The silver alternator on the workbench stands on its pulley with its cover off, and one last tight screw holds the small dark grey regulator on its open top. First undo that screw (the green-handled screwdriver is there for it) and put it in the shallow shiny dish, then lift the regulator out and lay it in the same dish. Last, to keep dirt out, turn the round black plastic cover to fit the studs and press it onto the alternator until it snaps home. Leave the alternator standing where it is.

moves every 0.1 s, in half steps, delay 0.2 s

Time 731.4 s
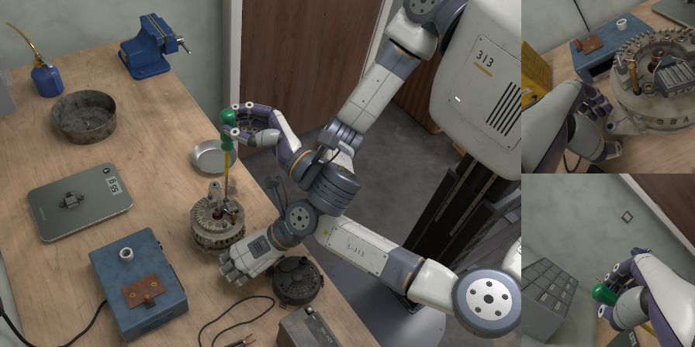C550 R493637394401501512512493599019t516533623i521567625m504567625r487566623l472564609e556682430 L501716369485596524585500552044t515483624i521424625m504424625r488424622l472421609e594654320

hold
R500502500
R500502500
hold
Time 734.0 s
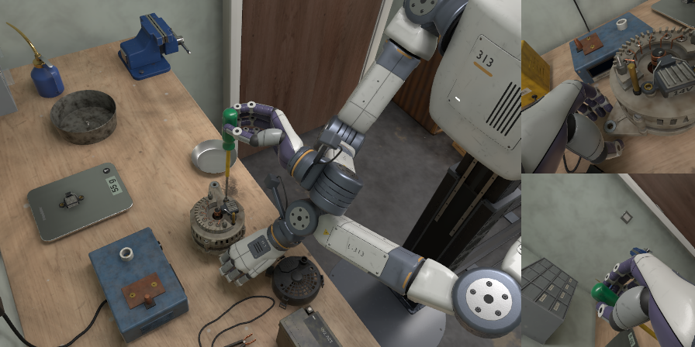C550 R494638395401501512512493599019t516533623i521568625m504567625r487566623l472564609e556683431 L501716369486596524585500552044t515483624i521424625m504424625r488424622l472421609e594654320

R500500500500490500500t501524490e514512508
R499502504500480500500e530524519
R500502508500466500500
R501500513500456500500
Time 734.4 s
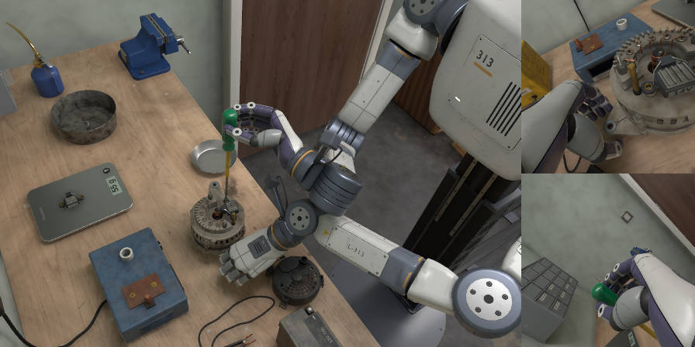C550 R494638395400501508508493599019t516533623i521568625m504567625r487566623l472564609e559685433 L501716369486596524585500552044t515483624i521424625m504424625r488424622l472421609e594654320

R499500512500450500500
R497500512500448500500
R495500511500448500500
R495500511500448500500e494506604
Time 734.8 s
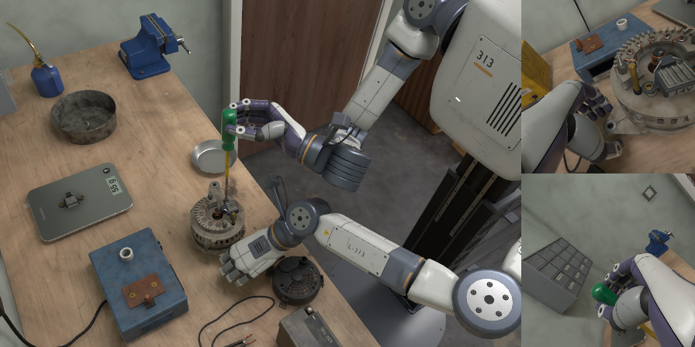C550 R494638396402502478478493597019t516533623i521568625m504567625r487565623l472564609e562690447 L501716369485596524585500552044t515483624i521424625m504424625r488424622l472421609e594654320

R493500510499448502500e488496611
R493500510499448502500e485488614
R493500510500448500500e482478617
R492500508500450500500e479466619
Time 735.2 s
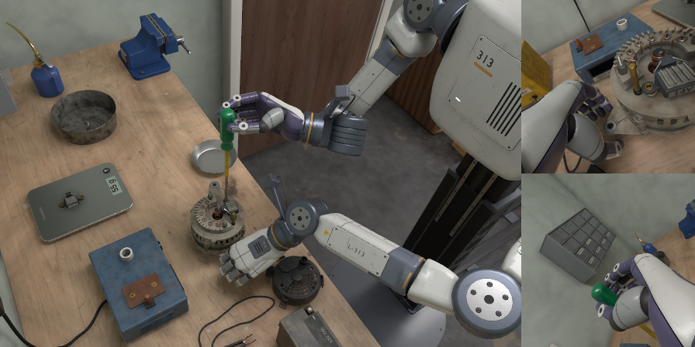C550 R493638396414501449449493586019t516533623i521568625m504567625r487565623l472564609e561691463 L501716369485596524585500552044t515483624i521424625m504424625r488424622l472421609e594654320

R492500506502450501500e477452620
R490500506500450500500e476440622
R490500507500448500500
R488500507500448500500
